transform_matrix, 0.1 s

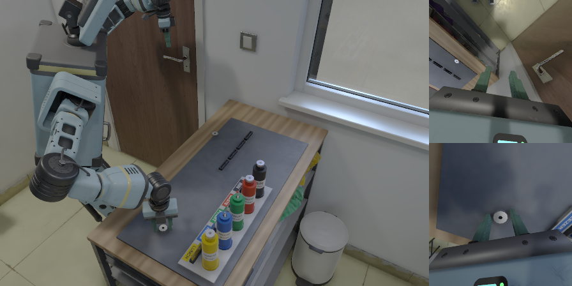R 246 -514 25, 0 0 -100, 100 -9 0, 41. L 404 267 358, 8 -1 -100, 17 99 0, 39. Base. Camera 242 -1277 1025, 18 75 -64, 97 -24 0
right matrix: 0.090 0.996 -0.001 0.246 0.996 -0.090 -0.001 -0.514 -0.001 -0.001 -1.000 0.025; gripper: 0.041
left matrix: -0.982 0.171 0.084 0.404 0.170 0.985 -0.013 0.267 -0.085 0.002 -0.996 0.358; gripper: 0.039
base: 0.000 0.000 0.000

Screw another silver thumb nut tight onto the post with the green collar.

right matrix: 0.089 0.996 -0.001 0.246 0.996 -0.089 -0.001 -0.514 -0.001 -0.001 -1.000 0.025; gripper: 0.022
